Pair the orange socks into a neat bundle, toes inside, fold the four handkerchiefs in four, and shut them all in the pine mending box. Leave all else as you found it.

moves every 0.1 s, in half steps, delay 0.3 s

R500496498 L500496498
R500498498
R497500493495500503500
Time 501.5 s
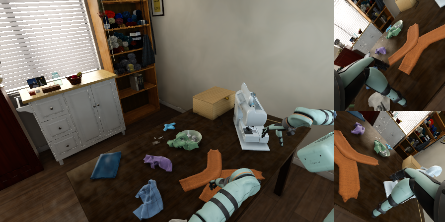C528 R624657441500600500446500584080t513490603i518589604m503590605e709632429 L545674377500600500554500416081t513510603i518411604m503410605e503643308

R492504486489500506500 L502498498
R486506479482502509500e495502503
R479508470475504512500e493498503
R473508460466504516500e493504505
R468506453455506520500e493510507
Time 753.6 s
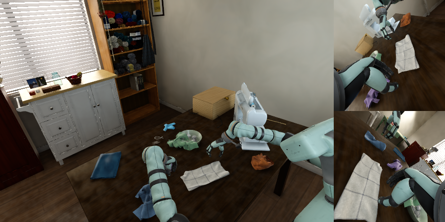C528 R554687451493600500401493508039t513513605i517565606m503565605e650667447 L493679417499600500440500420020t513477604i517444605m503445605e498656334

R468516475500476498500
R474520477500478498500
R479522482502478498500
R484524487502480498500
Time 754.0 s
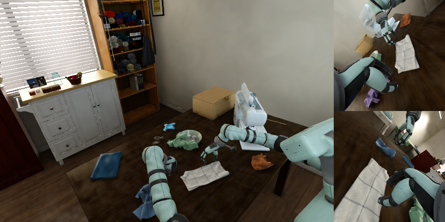C528 R545691445497600500401497488039t513513605i517565606m503565605e640668443 L493679417499600500440500420020t513477604i517444605m503445605e498656334

R490524490500482498500
R497528493500486498500
R500534498500492500500
R504540499
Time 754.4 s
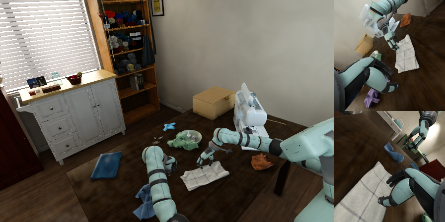C528 R540697441499600500404499471039t513513605i517565606m503565605e632669439 L493679417499600500440500420020t513477604i517444605m503445605e498656334

R504542499
R502524498
R502504498
hold
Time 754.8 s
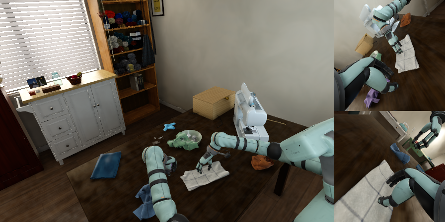C528 R539705441500600499407500464039t513513605i517565606m503565605e631673437 L493679417500600500440500420020t513477604i517444605m503445605e498656334

hold
hold
hold
R504496501
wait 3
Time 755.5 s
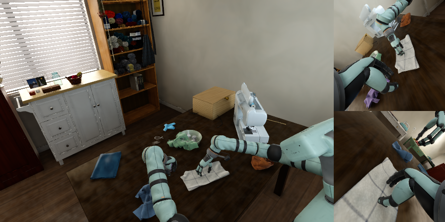C528 R539709441500600499406499465039t513513605i517565606m503565605e631675436 L493679417500600500440500420020t513477604i517444605m503445605e498656334

R504498499
R504500499
R504502499
R502504498
R502504498
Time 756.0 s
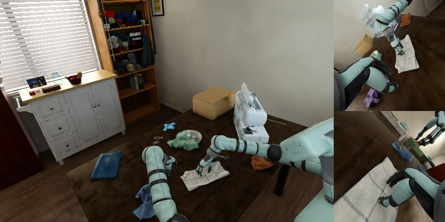C528 R539709441500600500406499465039t513513605i517565606m503565605e631675436 L493679417500600500440500420020t513477604i517444605m503445605e498656334

R502502498
R504502499
R504502499
R504502499
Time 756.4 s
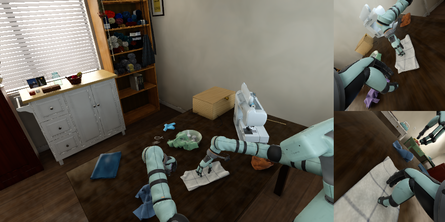C528 R539711441500600500406499465039t513513605i517565606m503565605e631676436 L493679417500600500440500420020t513477604i517444605m503445605e498656334

R502504498
Ri501500500
hold
Rm501501500
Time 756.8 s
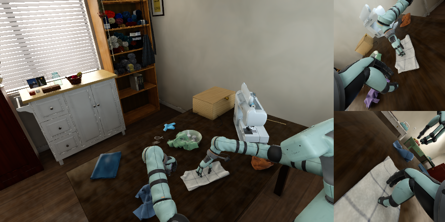C528 R539711441499600500406499465040t513513605i517566606m503565605e631677436 L493678417500600500440500420020t513477604i517444605m503445605e498656334

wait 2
Rt500505500i500495500m500495500
hold
R504502501i500495500
Rt500505500i500494500m500495500
Rt500505500i500494500m500495500
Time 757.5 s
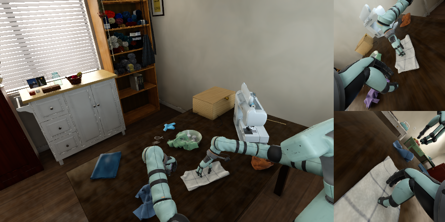C528 R539711441500600500406499465039t513513605i518565606m504565605e631676436 L493679417500600500440500420020t513477604i517444605m503445605e498656334

Rt500505500i500494500m500495500
Rt500505500i500494500m500495500
Rt500506500i500494500m500495500
R504504499t500506500i500493500m500495500
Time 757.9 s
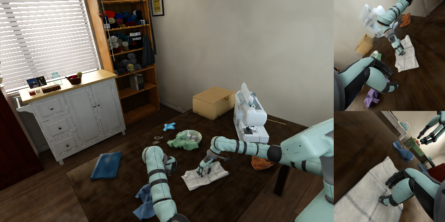C528 R539711441500600500406499465029t513517605i518559606m504558605e631676436 L493678417500600500440500420020t513477604i517444605m503445605e498656334

Rt500506500i500493500m500495500
Rt500506499i500493499m500495500
Rt501506499i500492499m500495500
Rt501506500i500493500m500495500
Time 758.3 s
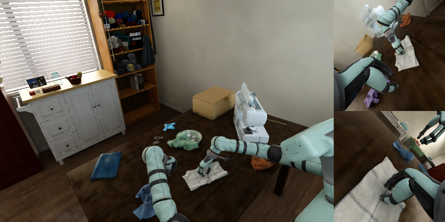C528 R539711441499600500406499465018t512521605i518552606m504552605e631676436 L493678417500600500440500420020t513477604i517444605m503445605e498656334

R504502501i500494499m500495500
Rt500505500i499499499m500495500
R504504501t500501499m500494499
Rt500505499i499498500m500498499
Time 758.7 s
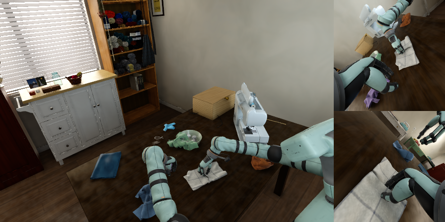C528 R539711441499600499406499465007t513527605i518545606m504547605e631677436 L493678417500600500440500420020t513477604i517444605m503445605e498656334

Rt501509498i500494499m500497498
Rt501514496i500491497m500497497
R504502499t501515496m500495498
R502502498i499493497m500495498
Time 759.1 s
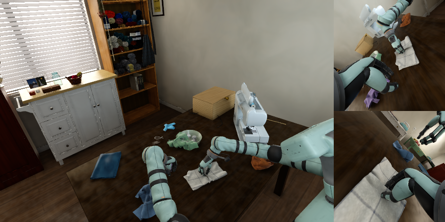C528 R539711441499600500407499464005t512527605i517544605m504544606e631676436 L493678417500600500440500420020t513477604i517444605m503445605e498656334

hold
hold
Ri499493497
hold
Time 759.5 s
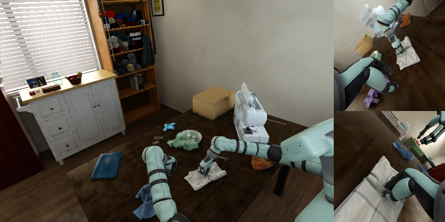C528 R539711441500600500406499465001t512530605i518542605m503544606e631676436 L493678417500600500440500420020t513477604i517444605m503445605e498656334

hold
hold
R502504498
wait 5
R502502498
hold
hold
hold
hold
R504504501
hold
hold
R502488498
R502478498
R504470499i499492497
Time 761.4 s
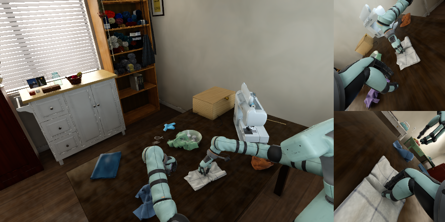C528 R539711441499600500407499465000t512530605i518542605m503544606e631676436 L493678417499600500440500420020t513477604i517444605m503445605e498656334

R504462499
R502458498
R502460498t502513496
R504462499500500498500m500495498
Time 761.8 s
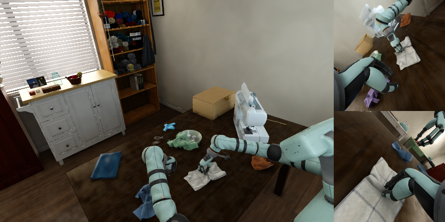C528 R539707441500600500406500465000t512530605i518542605m503544605e631675436 L492679417500600500440500420020t513477604i517444605m503445605e498656334

R504462499
R504464499
R502470498
R502482498
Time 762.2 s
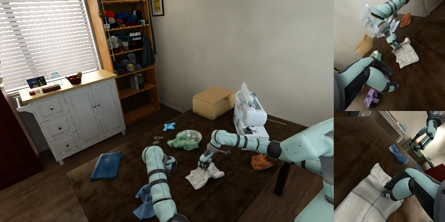C528 R539699441500600500407500465000t512530605i518542605m503543605e630670437 L493678417500600500440500420020t513477604i517444605m503445605e498656334

hold
hold
hold
hold
